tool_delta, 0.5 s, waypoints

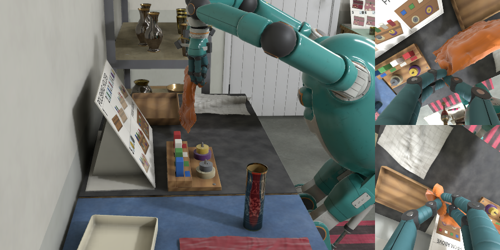R 30 445 1627, 0 100 0, 57 0 -82, 0, tips 0 2 143, 12 14 144, -12 12 148. L 42 447 1433, 1 100 0, 46 0 89, 0, tips 0 20 143, 12 9 142, -12 7 143. Base. Camera 661, 1 38 92, 100 -1 0

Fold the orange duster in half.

R517511550501500500500t500521485i500486494m500474487 L483509550501500499500t500481492i500509494m500511493 B500500500
